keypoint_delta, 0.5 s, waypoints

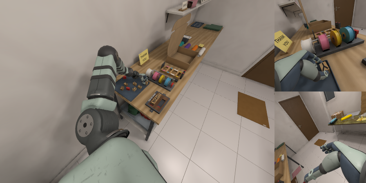R 456 237 16, 9 33 94, 95 24 -18, 81, tips 13 -10 103, 18 89 104, 3 90 105, -11 90 102. L 77 595 578, 47 84 -28, -49 -1 -87, 14, tips 13 -21 104, 13 -58 105, 5 -36 59, -8 -34 53. Base. Head 49 51. Camera 622, 0 78 62, 100 0 0

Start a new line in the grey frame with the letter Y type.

R500500500500500500500500500 L506473497502501506491501481t501485496i502515496m500500496r500500497 B500500500
